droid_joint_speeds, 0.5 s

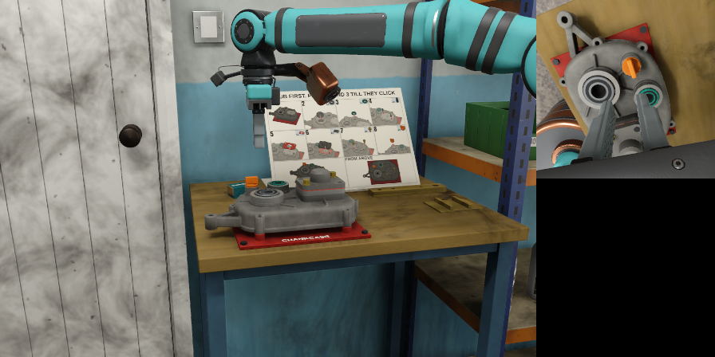R joints -21 16 71 0 92 141, 774 269 186, 0 1 -100, 86 -51 0, 24. Camera -39 819 360, 79 -56 -25, -58 -81 -2

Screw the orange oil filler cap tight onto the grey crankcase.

[0.00, -0.05, 0.04, 0.00, 0.01, 0.00, 0.78]
